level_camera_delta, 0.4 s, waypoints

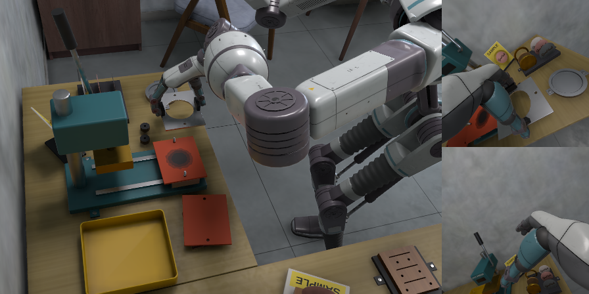R -112 587 1177, -21 41 -89, -96 -25 11, 119, tips 21 -14 152, 30 130 154, 6 130 155. L -39 916 1006, 1 100 -1, 96 -1 29, 112, tips 22 11 153, 30 -122 155, 6 -122 154. Camera 1017, 7 73 68, 100 -9 0

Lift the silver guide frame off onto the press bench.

R500499499500500500500 L501572505501500500486t499480504i500512502m500509501
